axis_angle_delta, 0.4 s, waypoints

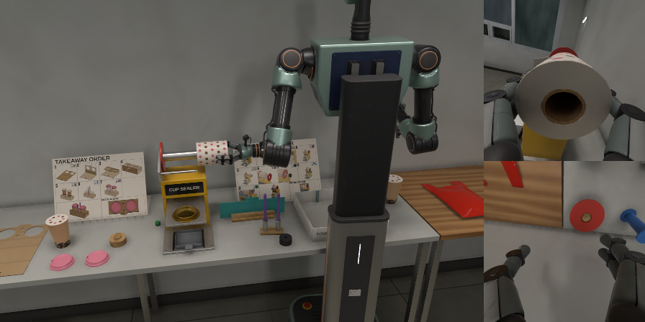R 449 -298 1020, 31 -12 -94, -17 97 -18, 107, tips 0 -63 145, 12 62 147, -12 62 147. L 203 521 1091, -11 99 5, 98 10 18, 91, tips 0 54 146, 12 -54 147, -12 -55 146. Base. Camera -1356 439 1760, 91 -1 -42, -3 -100 -3

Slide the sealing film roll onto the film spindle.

right position: 0.0 0.0 0.0; gripper: 10.8; thumb: 0.0 0.0 0.0; index: 0.0 0.1 0.0; middle: 0.0 0.1 0.0
left position: -0.9 8.8 0.0; rotation: 0.97 0.25 -0.05 0.3; gripper: 7.7; thumb: 0.0 -3.2 -0.3; index: 0.0 2.8 -0.2; middle: 0.0 2.8 -0.1
base: 0.0 0.0 0.0
